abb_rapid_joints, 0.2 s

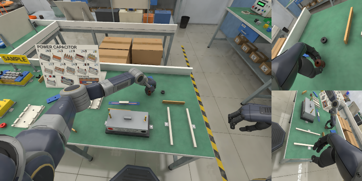R joints 100 74 -76 101 110 -91 -63, 333 -378 207, 0 0 -100, 42 91 0, 15, tips 15 32 124, 24 62 125, 6 62 125, -10 40 66, -21 39 59. L joints 9 65 -84 50 68 -42 -2, 625 -33 28, 0 0 -100, -72 70 0, 20, tips 15 -26 124, 24 -62 126, 6 -61 126, -10 -40 61, -21 -39 55. Torso joints 593. Base. Head 6 50. Camera 110 7 649, 64 7 -77, 11 -99 0
T_ROB_R: MoveAbsJ [100.3,74.2,-76.0,101.1,110.3,-90.7,-62.9], vmax, fine, tool0;
T_ROB_R: g_MoveTo 15.5;
T_ROB_R: Set_thumb [15.1,31.7,123.9];
T_ROB_R: Set_index [24.2,62.2,125.2];
T_ROB_R: Set_middle [6.0,62.1,125.0];
T_ROB_R: Set_ring [-9.8,39.8,65.9];
T_ROB_R: Set_little [-21.3,38.8,59.3];
T_ROB_L: MoveAbsJ [8.6,65.3,-83.6,50.2,68.1,-42.1,-2.4], vmax, fine, tool0;
T_ROB_L: g_MoveTo 20.2;
T_ROB_L: Set_thumb [15.2,-26.3,124.5];
T_ROB_L: Set_index [24.0,-62.0,125.5];
T_ROB_L: Set_middle [6.3,-60.9,126.0];
T_ROB_L: Set_ring [-9.9,-40.2,61.1];
T_ROB_L: Set_little [-20.7,-39.5,54.9];
Set_torso [592.8];
Set_base [0.0,0.0,0.0];
Set_head [6.3,50.1];

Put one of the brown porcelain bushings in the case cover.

T_ROB_R: Set_thumb [15.2,31.8,123.9];
T_ROB_R: Set_index [24.0,62.3,124.6];
T_ROB_R: Set_middle [5.9,61.7,124.6];
T_ROB_R: Set_little [-20.7,38.9,58.9];
T_ROB_L: g_MoveTo 5.3;
T_ROB_L: Set_thumb [16.1,-39.7,121.1];
T_ROB_L: Set_index [22.9,-55.3,123.6];
T_ROB_L: Set_middle [6.2,-54.6,123.6];
T_ROB_L: Set_ring [-9.8,-41.0,57.2];
T_ROB_L: Set_little [-20.7,-40.2,52.1];
Set_base [-0.2,0.2,0.0];
